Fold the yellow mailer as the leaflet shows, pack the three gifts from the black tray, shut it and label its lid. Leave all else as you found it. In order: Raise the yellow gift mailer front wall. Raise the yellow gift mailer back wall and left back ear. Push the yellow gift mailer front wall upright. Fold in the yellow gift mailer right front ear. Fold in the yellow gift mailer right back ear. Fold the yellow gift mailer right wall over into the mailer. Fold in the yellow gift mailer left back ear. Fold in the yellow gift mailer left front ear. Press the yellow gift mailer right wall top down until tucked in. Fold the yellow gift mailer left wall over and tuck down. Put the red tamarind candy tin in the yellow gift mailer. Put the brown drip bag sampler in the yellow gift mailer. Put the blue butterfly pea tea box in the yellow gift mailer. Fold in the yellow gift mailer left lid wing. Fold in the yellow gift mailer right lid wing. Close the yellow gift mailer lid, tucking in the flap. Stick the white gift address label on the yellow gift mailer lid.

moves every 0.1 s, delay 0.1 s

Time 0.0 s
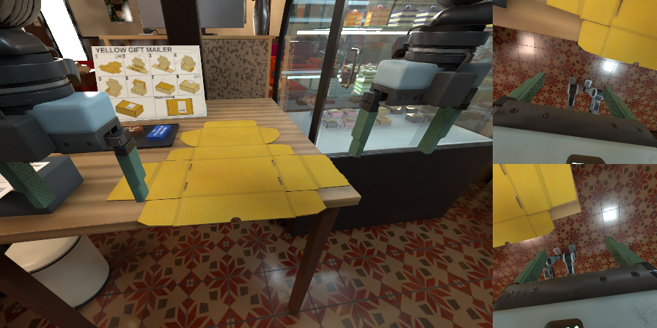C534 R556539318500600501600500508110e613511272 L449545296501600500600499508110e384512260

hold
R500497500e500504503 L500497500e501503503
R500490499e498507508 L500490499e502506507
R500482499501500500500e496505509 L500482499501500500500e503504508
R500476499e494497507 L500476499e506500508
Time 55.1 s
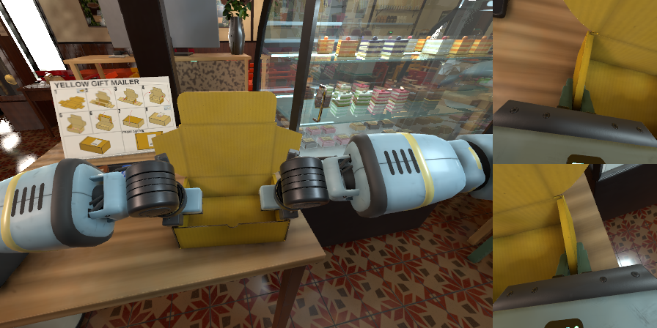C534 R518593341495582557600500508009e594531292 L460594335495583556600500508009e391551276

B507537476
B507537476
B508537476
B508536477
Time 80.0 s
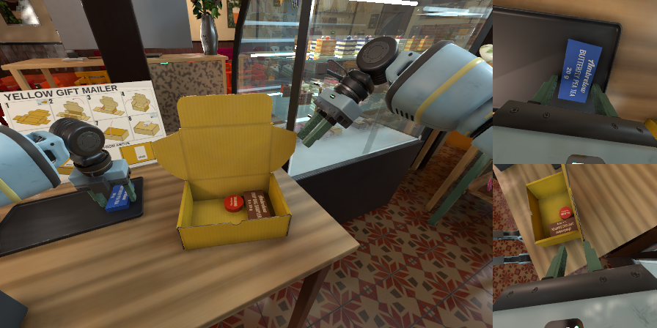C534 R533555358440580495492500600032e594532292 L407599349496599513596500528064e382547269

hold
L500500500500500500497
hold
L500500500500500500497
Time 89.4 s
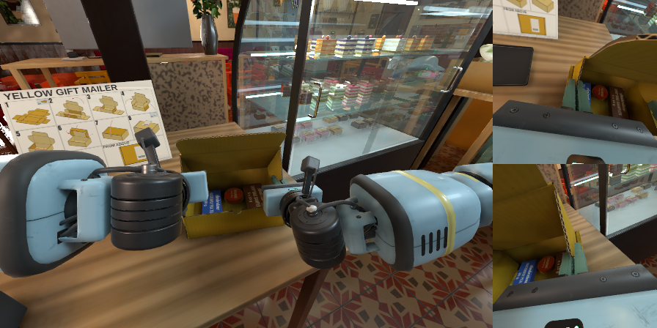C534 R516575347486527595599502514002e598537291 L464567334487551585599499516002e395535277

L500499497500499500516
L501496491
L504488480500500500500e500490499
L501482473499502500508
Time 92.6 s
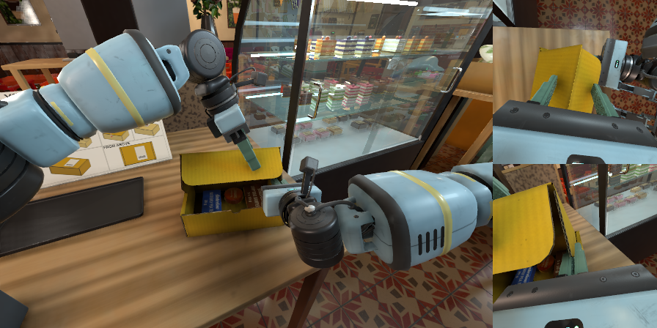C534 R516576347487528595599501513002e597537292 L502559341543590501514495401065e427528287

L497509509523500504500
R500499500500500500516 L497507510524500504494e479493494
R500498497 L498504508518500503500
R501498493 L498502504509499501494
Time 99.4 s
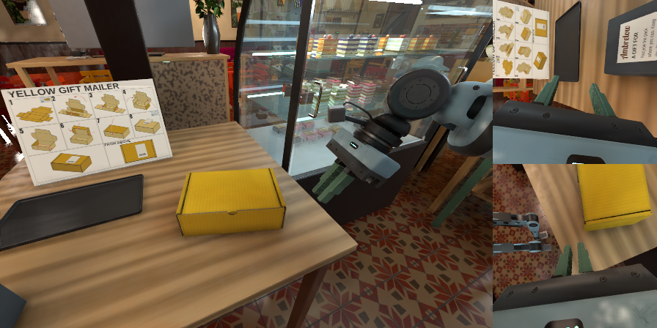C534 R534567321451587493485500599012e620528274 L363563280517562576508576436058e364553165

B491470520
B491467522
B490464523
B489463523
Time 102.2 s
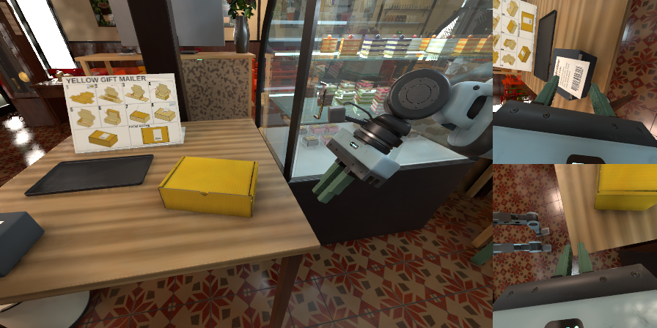C534 R534567321450587493485500599012e620528274 L362577290517562576508576436058e360551172

L500501501500500500494
hold
L500500500500500500494
L500500500
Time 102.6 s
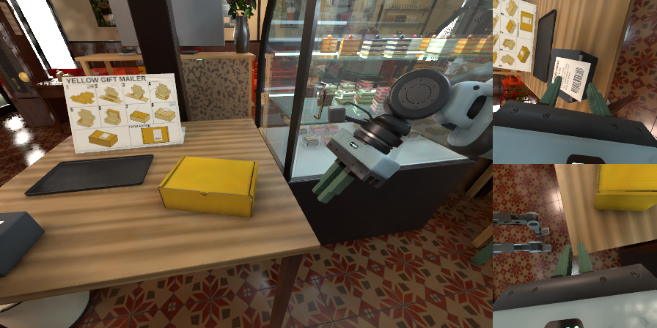C534 R534566321450587493485500599012e620528274 L362578291517562576508576436048e360551173

L500500500500500500494
hold
L500500500500500500494
hold
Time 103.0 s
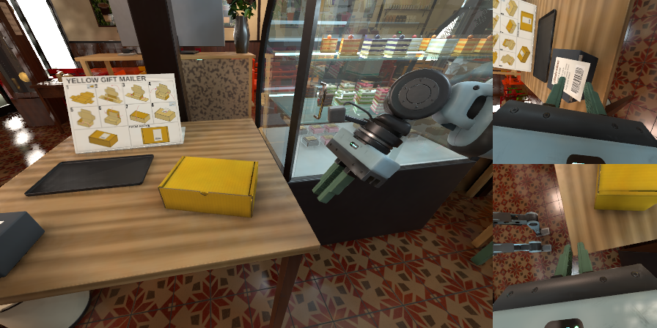C534 R534566321450587493485500599012e620528274 L362578291517562576508576436036e360551173

L500500500500500500494
hold
L500500500500500500494
hold
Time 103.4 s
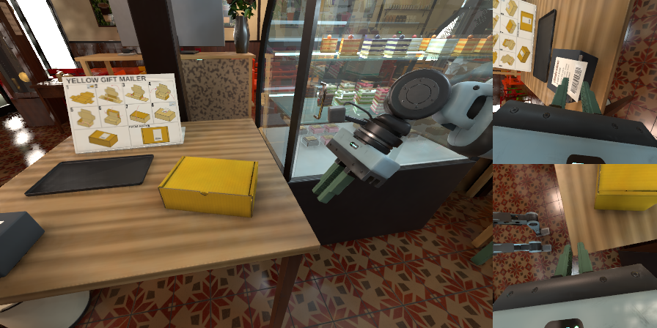C534 R534566321450587493485500599012e620528274 L362578291517562576508576436024e360551173

L500500500500500500494
hold
L500500500500500500496
hold
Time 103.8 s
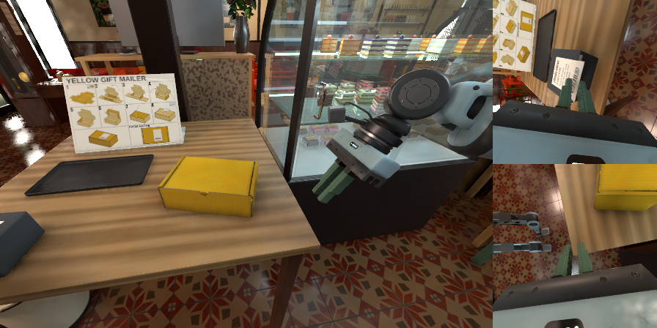C534 R534566321450587493485500599012e620528274 L362578291517562576508576436012e360551173

L500500500500500500497
hold
L500501499
L500494501499500500500
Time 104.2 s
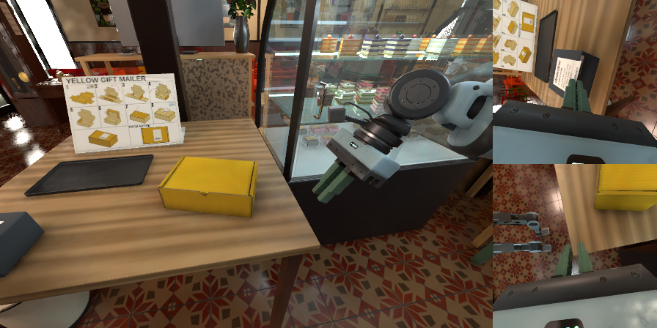C534 R534567321450587493485500599012e620528274 L362577291517562577507577437001e360551173

L500486503499500500497e498502506
L499477506
L499473509
L499471511
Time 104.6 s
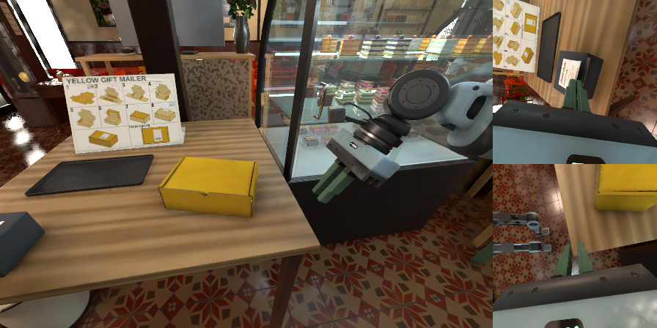C534 R534567321450587493485500599012e620528274 L362572293517562577507577436000e359552175

L501470512
L512465511500501500500
L526463511500502500500
L542475517500502500500
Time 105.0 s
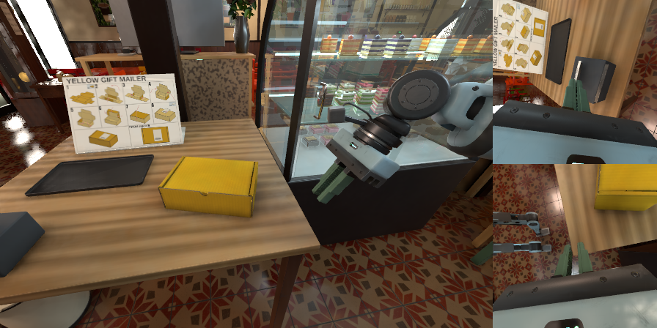C534 R534567321450587493485500599012e620528274 L364558298518562576507577436000e356549183

L552492526500503500500
L557501530500504500500
L558501530500504500500
L559501530500503500500
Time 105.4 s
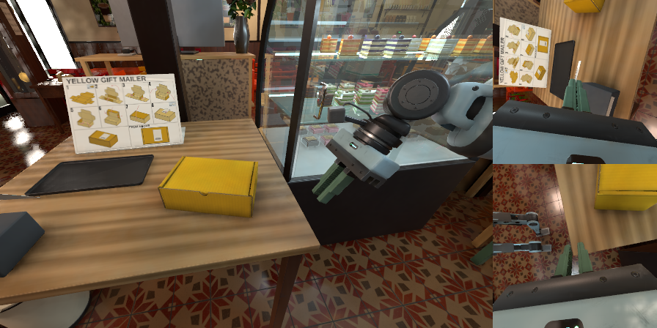C534 R534567321450587493485500599012e620528274 L384552308521562575504576436000e353544196

R499500502 L559501530501503500500
R490499514500503500500e498500501 L558501530501504500500e506488554
R481499526500505500500e480497517 L557500530500504500500
R476498532500506499500e473494521 L557500531500503500500
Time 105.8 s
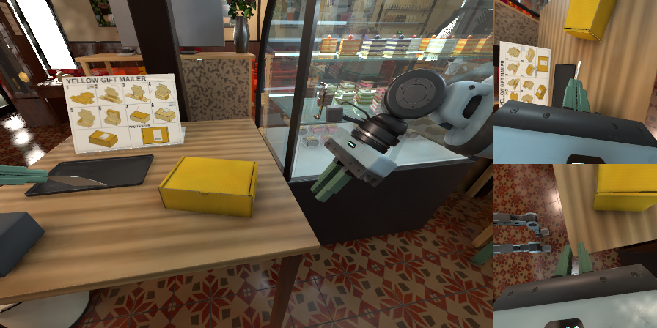C534 R533566324450586494487499599012e618527276 L410552320525562574501576436000e354540219

R476498533500507500500e471495521 L558502530500503500500
R477499532500507500500e471496519 L558501529501504500500
R478499531500506500500 L557500529501504500500
R477497532500506500500 L557500530500504500500
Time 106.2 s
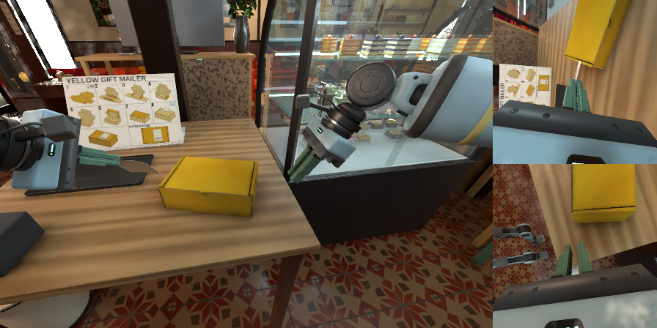C534 R523566337450587498496500600012e606525285 L436553333529562573497576436000e363534243

R477498532500507500500 L558501530500503500500
R477498532501507500500 L558501530501503499500
R477498532501507500500e464498513 L558502529501504499500e544495541
R477498532501507500500e461497512 L554507527500504500500e543496535
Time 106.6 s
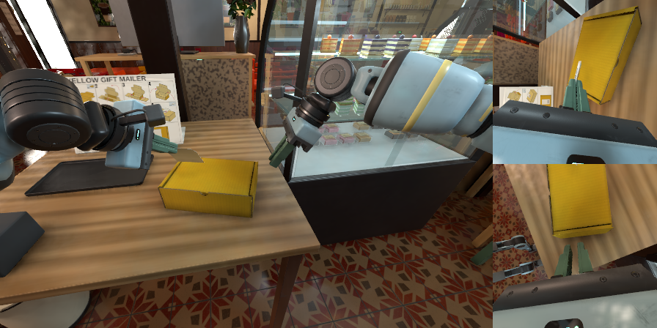C534 R513565351450587502506501600012e591526292 L461553346533562571494576436000e379532265

R478498530501506500500 L547511524500503500500
R486499519 L528510515
L508504505
R500499500501501500500 L499499500
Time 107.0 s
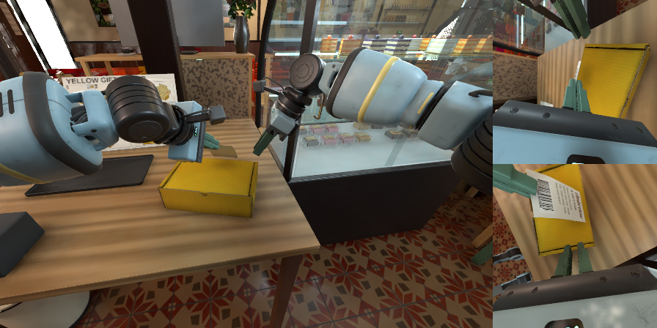C534 R504564362451587506513500599012e576526296 L480557356536563569491576436000e395532277

hold
hold
hold
hold
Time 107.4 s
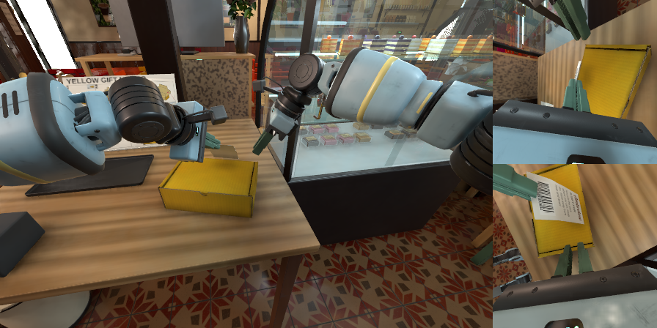C534 R504564363451587507514500599012e576526296 L480557356536562570491576436000e395532277

hold
L499501500
hold
L499500500
hold
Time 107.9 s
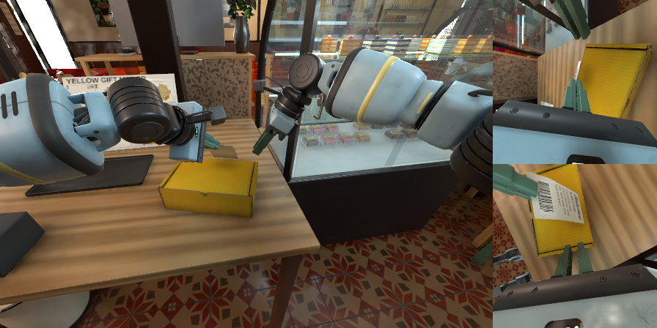C534 R504564363451587508514499599012e577526296 L480557356536562570491576436000e395532277

hold
L500511500
R498501501 L500522500
R486504503 L499525495
R473508504 L498522490
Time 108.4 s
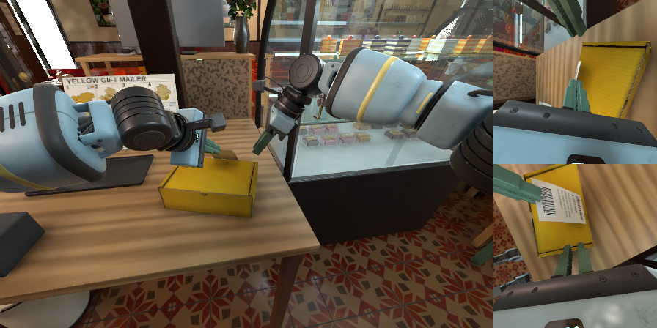C534 R504564363451587508514499599012e576526296 L480562356536562569491576436000e395535277

R465510504 L498522488
R463511505 L498523488e492509496
R462516506 L498521489
R464519505 L499518491
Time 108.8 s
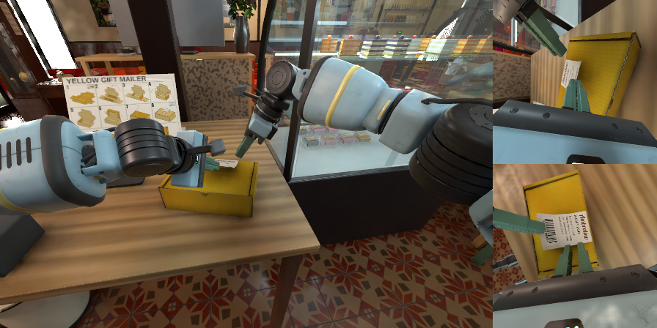C534 R491568365451587507514500599012e563529298 L479571351536562570491576436000e392539276

R477522503e474511500 L499512495
R493523501e494509502 L500506497
R501521501e503509502
R501516500e504507502
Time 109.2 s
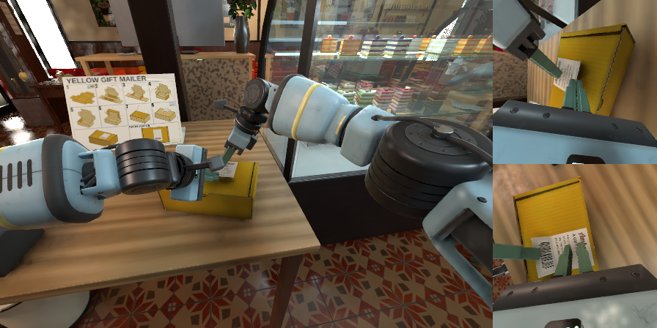C534 R481577366451587507514500599012e551534298 L478576349536562570491577437000e390542275

R501514500
L501502499499500500514
L500499498
L500496495499501500500
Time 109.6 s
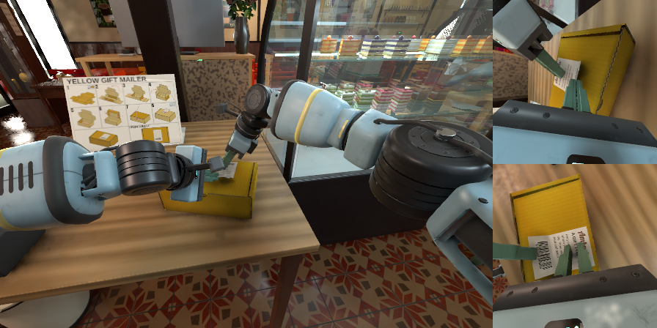C534 R480578366449586509514498599012e553535299 L478576349536561570491577437001e390542275

L499491486499507495500
R501512500 L492491480498511491515
R500503500 L470488488498511491500
R500493498 L449482500498509493517
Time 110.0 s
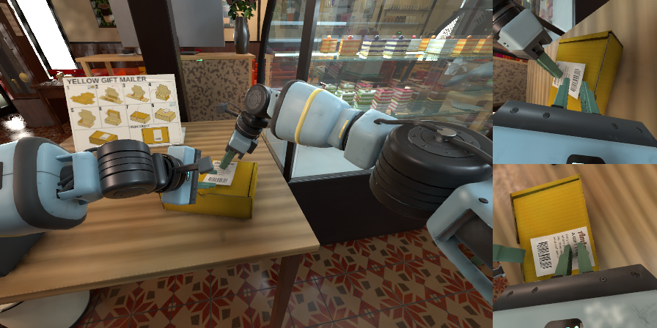C534 R480578367449586509514498599012e553535299 L477574343546560566491577437028e384543271

R499488489 L438478506498508494500
R497488479 L436477505499508493517
R498499476499500500500 L438477505500508493500e478503470
R498509481e518496501 L442479505499507494500e485504477
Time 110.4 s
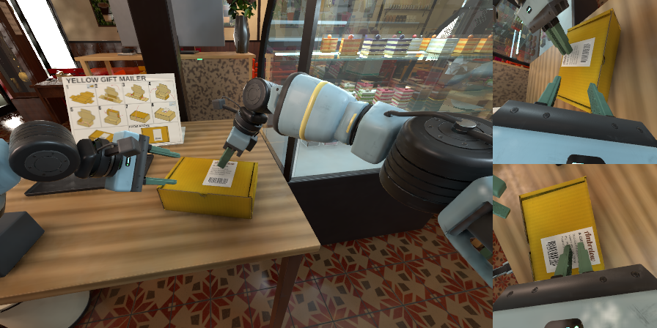C534 R480575362451587508514499599012e557531299 L453565344559556559491576436059e369542255

R499517489e510501500 L465487503499505497500e493503489
R500518496 L488496500
R501513499 L500500500500501500500
R501511499
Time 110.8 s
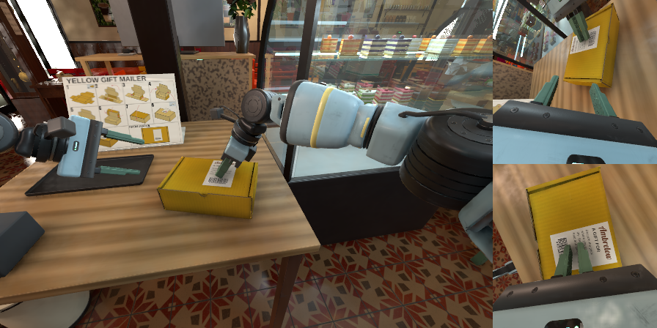C534 R479578357450586508514499599012e563531299 L436559346566553554491576436060e365543249

R501501499
R501492496
R498491486
R497496476 L501500499
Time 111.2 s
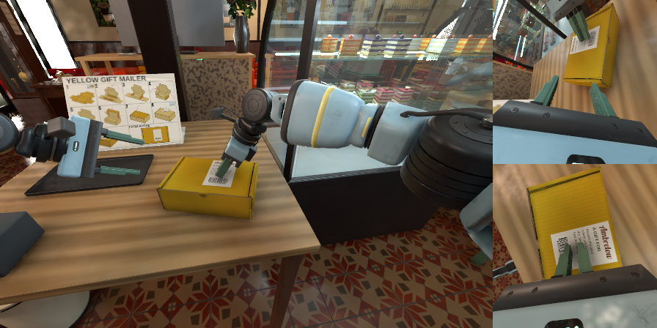C534 R479577355450587507514500599012e563530298 L436559345566553554491576436060e365543248

R498510481e510496499
R499518493
R499515499
R500509499
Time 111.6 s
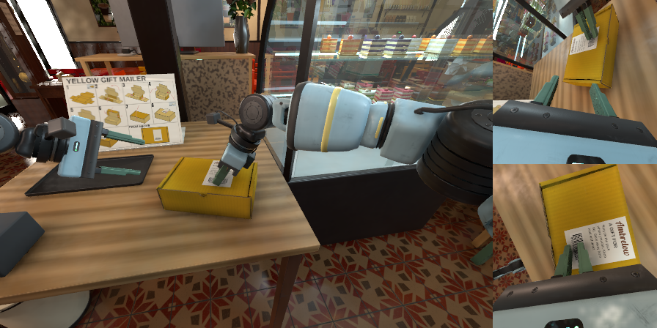C534 R478579349450586508514499599012e567528298 L436559346566553554491577436060e365544249

R500495500
R504479499499500499516
R523467492e523482494
R545467484500500500525e547480488
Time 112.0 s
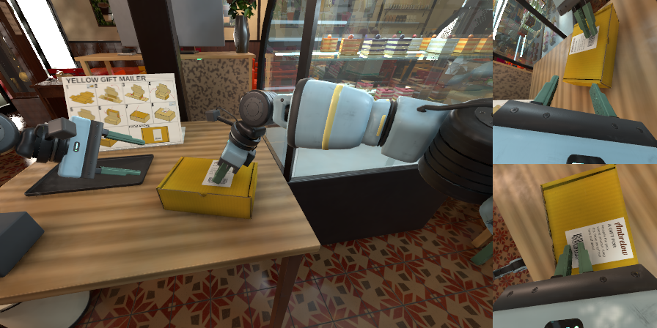C534 R479575348451587507514500599019e568527297 L436559345566553554491576436060e365543248

R556472481e556482483
R557473480499499500517e555487480
R556473480e550490478
R552475482e545492476
